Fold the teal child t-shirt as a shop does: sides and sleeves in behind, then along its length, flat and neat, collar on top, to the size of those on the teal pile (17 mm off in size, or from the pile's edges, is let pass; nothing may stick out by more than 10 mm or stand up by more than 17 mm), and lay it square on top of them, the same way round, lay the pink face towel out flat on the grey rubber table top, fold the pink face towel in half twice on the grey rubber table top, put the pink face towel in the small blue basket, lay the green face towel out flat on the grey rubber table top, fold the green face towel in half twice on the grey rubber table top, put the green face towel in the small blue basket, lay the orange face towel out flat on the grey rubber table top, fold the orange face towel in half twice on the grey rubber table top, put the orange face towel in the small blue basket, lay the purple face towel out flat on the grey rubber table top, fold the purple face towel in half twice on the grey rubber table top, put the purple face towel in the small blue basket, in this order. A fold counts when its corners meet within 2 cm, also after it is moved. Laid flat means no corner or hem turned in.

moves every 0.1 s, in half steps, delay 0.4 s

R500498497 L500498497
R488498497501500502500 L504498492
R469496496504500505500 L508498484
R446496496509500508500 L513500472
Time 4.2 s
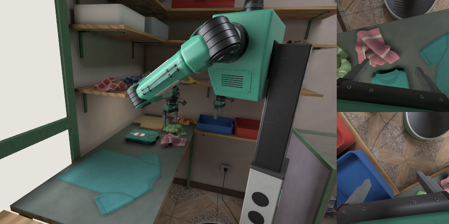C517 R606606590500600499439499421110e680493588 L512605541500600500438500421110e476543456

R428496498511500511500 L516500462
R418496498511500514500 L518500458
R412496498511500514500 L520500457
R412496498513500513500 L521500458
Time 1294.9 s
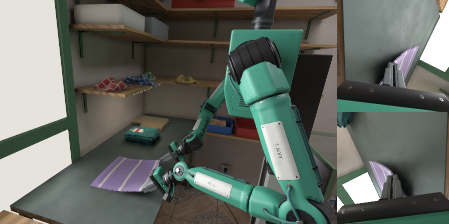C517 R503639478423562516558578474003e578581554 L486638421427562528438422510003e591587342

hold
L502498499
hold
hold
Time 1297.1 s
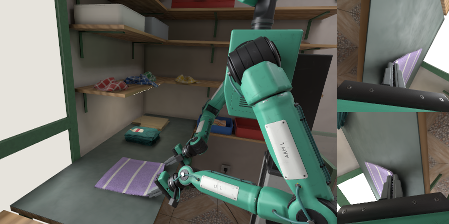C517 R509641476425564516559576474003e581583552 L490641418428563528437423510003e596584340

R503498500 L502498499
hold
hold
R503496500500498500512 L503498500498500501512
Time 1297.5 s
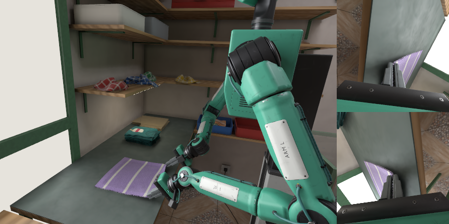C517 R510642475425564515559576474003e582584551 L490642417429564528436424510003e595584339

R507494499500498500515 L506498498500500503515
R520494497 L519496492
R534494494500500500503 L533492487500500500503
R535482493499500496500 L535478486498500494500
R526466495497498487504e495490514 L526464488496502488504
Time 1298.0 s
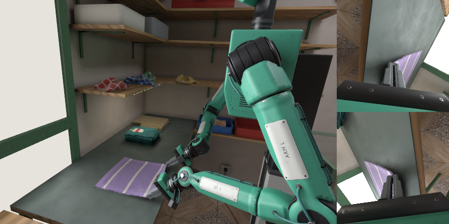C517 R511642475425564515559576474013e582584552 L490642417429564528436424511006e595584339

R501452502494498479500e479480522 L505450494495502481500
R478444507492498473503e464474523 L480444500493502475503
R453446514492498471500e452466522 L456448512491504469500
R432456520491496469500e442460520 L438458518490504467500
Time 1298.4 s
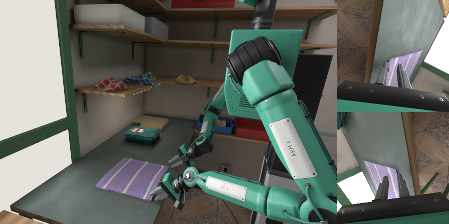C517 R516639474425565514560575474021e585584553 L496639415429565528435425511021e600580336

R422472523489496470500e441460515 L426474522491504469500
R417488524491498472500 L423490525492504471500e376536546
R413496525491498472500 L418496528492502471500
R410496527491498472503 L414496529492502473503
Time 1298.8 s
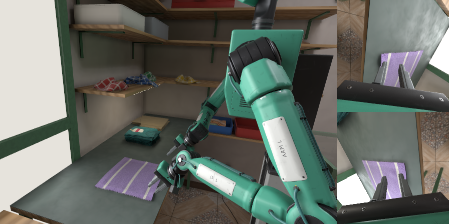C517 R512628475439578510574561472028e578579557 L492629415443578525423438516028e583581328

R408498528491498472500 L411496529492504473500
R411500526490496475500 L412500528492504473500
R416502522492496476500 L417504530493502475500e401498575
R420506524493498478500 L421508529494502479500e412494576
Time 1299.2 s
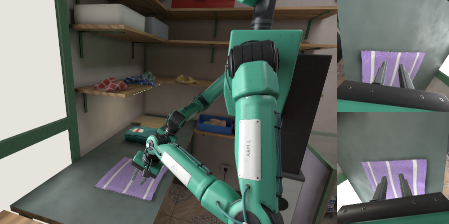C517 R493625480457590503586541471028e565571559 L475626420463591521411459522028e555588337

R423514522494498479500 L424514526494502479500
R428520521494498482500 L429520522494502479500
R444516516495500486500 L446518519496502485500
R464512513497500490500 L464512513495500491500
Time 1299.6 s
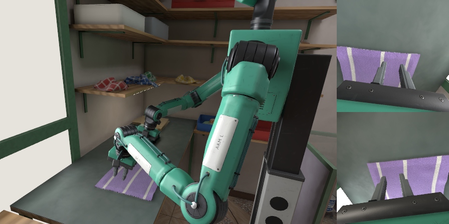C517 R473626486477597496593521471031e552564555 L455626426483597516406479526031e530589352

R486504505 L485502507498500497500
R500498503
hold
hold
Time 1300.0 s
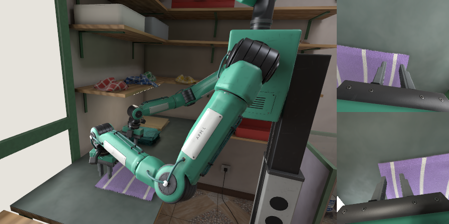C517 R457630490491599491596506471031e540560545 L440630431498599512404494528031e514586366

R492506503499500498500 L492506503499500498500
R485514507499502496500 L485514509499500496500
R482522509498502494500 L479520512498500494500
R483528511498502494500 L477524513498500494500
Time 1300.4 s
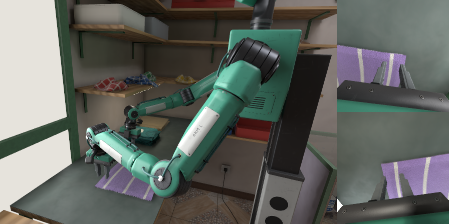C517 R455631491493599491596504472031e539559542 L438631432499599511404496528031e512585368

R486532508499502493500 L483528511498502494500
R489534506499502493500 L489530509499502493500
R495534504498502494500 L494532505498500494500
R500534503499502496500 L500532500498500497500
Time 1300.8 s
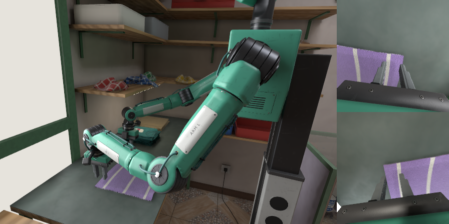C517 R452633492495599490596502471031e536559538 L435633433502599510404499528031e509584372

R504528502 L503524500
R504518502 L503516500500500500500
R504508502 L503508500
L503500500500500500497
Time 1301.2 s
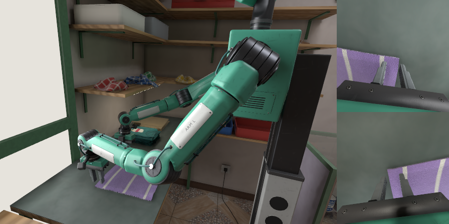C517 R449642493502599488595495469031e532559530 L431641435508599509404505529031e505582378

L503500500
hold
hold
hold
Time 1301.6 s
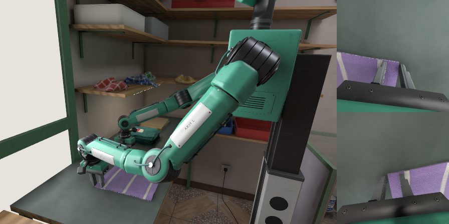C517 R449647493502599489595494469031e532560526 L431645435509599508404506529031e505582379

R503500500 L503502500
R503502500
R503504500 L503504500
R503506500
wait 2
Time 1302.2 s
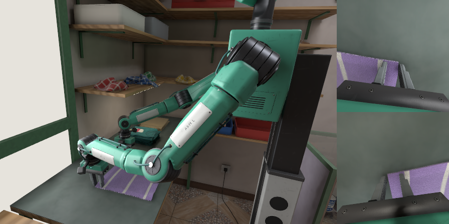C517 R449647493502599489595494469031e532560525 L431645435509599508404506529028e504582379

L503506500
hold
hold
R504506499500500500493 L504504502500500500493
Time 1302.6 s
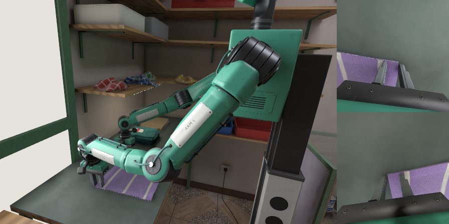C517 R449647493502599489595494469031e531560525 L431645435508599508404506529028e504581380

R507506499499500498500 L507504499499500498500
R510504497498500497493 L509506498499500496493
R510504497498500497493 L512506499499500496493
R510506497499500496500 L513504497498500494500
R513504497498500494493 L515506496497500492493
R515504496497500492500 L515506496497500490500
